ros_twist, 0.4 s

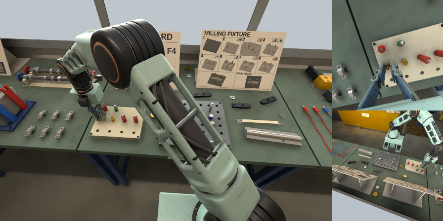R 415 469 43, 1 0 -100, -1 -100 0, 17. Base. Camera -4 139 625, 63 4 -77, 6 -100 0

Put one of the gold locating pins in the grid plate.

twist: {linear: {x: 0.000, y: 0.000, z: 0.020}, angular: {x: 0.00, y: 0.00, z: 0.00}}
gripper: {position: 0.011}
cmd_vel: {linear: {x: 0.000, y: 0.000}, angular: {z: 0.000}}
